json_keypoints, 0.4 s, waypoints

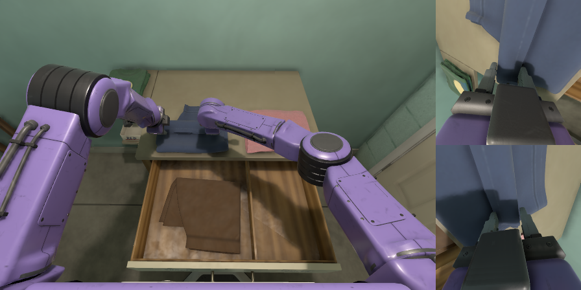R 672 19 867, 50 -1 -87, 87 -1 50, 49. L 672 222 868, 50 0 -87, -87 0 -50, 49. Base. Head 0 55. Camera 123 0 1515, 57 0 -82, 0 -100 0
{"right": {"points": [611.5, 19.7, 970.8, 641.7, 19.0, 849.7, 701.4, 18.6, 884.2]}, "left": {"points": [611.9, 221.5, 972.2, 641.5, 221.8, 850.9, 701.5, 221.5, 885.3]}, "base": [0.0, 0.0, 0.000], "head": [0.002, 0.960]}

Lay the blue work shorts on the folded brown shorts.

{"right": {"points": [573.7, 19.4, 992.3, 605.4, 18.8, 869.7, 673.1, 18.3, 913.9]}, "left": {"points": [573.8, 221.8, 991.8, 605.6, 221.8, 869.1, 673.6, 221.7, 913.7]}}
